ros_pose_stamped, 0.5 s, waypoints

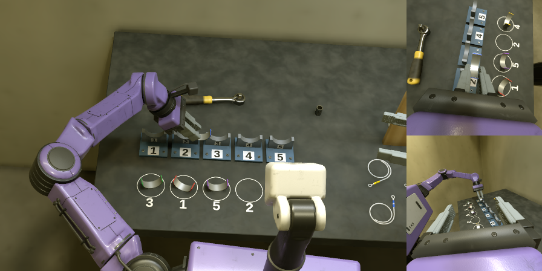R 455 -239 308, 16 98 -7, 99 -16 2, 94. L 558 195 96, 6 -61 -79, -100 -8 -1, 20. Camera -486 159 1516, 59 1 -81, 10 -99 6
right_pose: {position: {x: 0.4551, y: -0.2391, z: 0.3082}, orientation: {x: -0.552, y: -0.480, z: -0.524, w: 0.437}}
right_gripper: {position: 0.0940}
left_pose: {position: {x: 0.5580, y: 0.1953, z: 0.0963}, orientation: {x: 0.695, y: -0.641, z: 0.241, w: 0.218}}
left_gripper: {position: 0.0198}

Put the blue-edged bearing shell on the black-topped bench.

right_pose: {position: {x: 0.4550, y: -0.2393, z: 0.3083}, orientation: {x: -0.552, y: -0.480, z: -0.524, w: 0.436}}
left_pose: {position: {x: 0.4676, y: 0.0625, z: 0.0755}, orientation: {x: 0.694, y: -0.641, z: 0.242, w: 0.220}}
left_gripper: {position: 0.0161}
